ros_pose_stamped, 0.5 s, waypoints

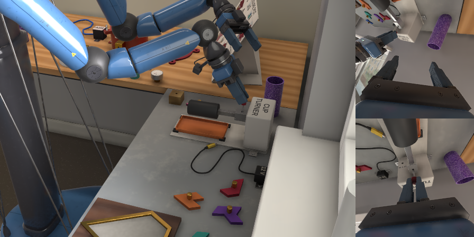R 636 77 146, 54 1 -84, 1 100 1, 12. L 610 257 228, 64 -61 -46, 56 79 -26, 82. Base. Camera 788 -1021 820, -25 79 -57, 95 30 0
right_pose: {position: {x: 0.6357, y: 0.0770, z: 0.1457}, orientation: {x: 0.004, y: 0.959, z: 0.004, w: 0.282}}
right_gripper: {position: 0.0122}
left_pose: {position: {x: 0.6101, y: 0.2572, z: 0.2275}, orientation: {x: 0.196, y: 0.833, z: -0.259, w: 0.448}}
left_gripper: {position: 0.0816}
base: {forward: 0.0000, left: 0.0000, turn_left: 0.000}

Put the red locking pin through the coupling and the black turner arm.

right_pose: {position: {x: 0.6351, y: 0.0771, z: 0.1290}, orientation: {x: 0.003, y: 0.958, z: 0.002, w: 0.286}}
right_gripper: {position: 0.0000}
left_pose: {position: {x: 0.6111, y: 0.2573, z: 0.2269}, orientation: {x: 0.195, y: 0.833, z: -0.259, w: 0.447}}
base: {forward: -0.0006, left: -0.0003, turn_left: 0.000}
